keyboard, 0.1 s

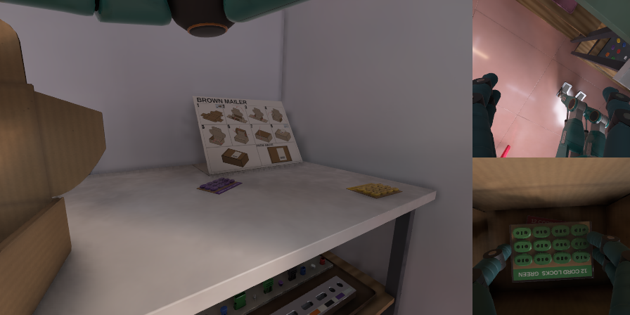R -300 119 140, -10 94 34, 92 -4 38, 99, tips 0 -60 146, 12 52 147, -12 60 146. L -486 41 -150, -6 100 5, 52 -1 85, 126, tips 0 75 145, 12 -74 147, -12 -74 147. Base. Camera 955, 0 18 98, 100 0 0

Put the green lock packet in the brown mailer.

R> x1 thumb 0 -4 -1 index 0 2 0 middle 0 5 -1
